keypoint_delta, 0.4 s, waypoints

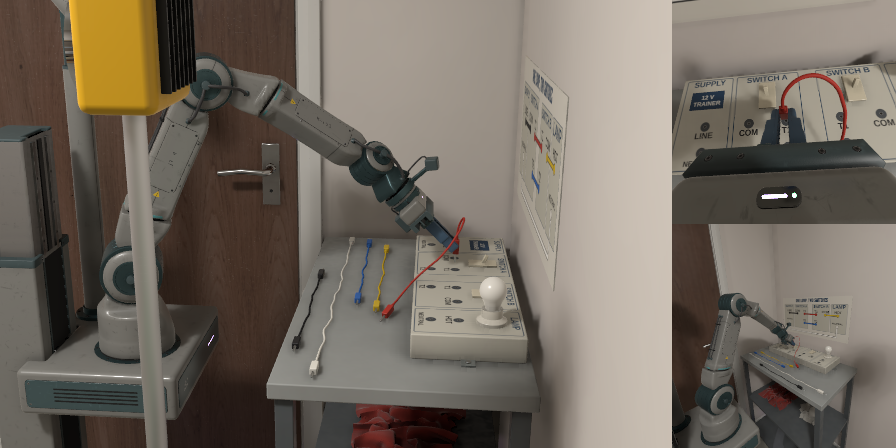R 225 524 1600, 71 70 -8, -11 0 -99, 11. Base. Camera 1482, 0 29 96, 100 0 0

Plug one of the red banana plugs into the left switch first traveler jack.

R500504499500498491503498512 B500500500
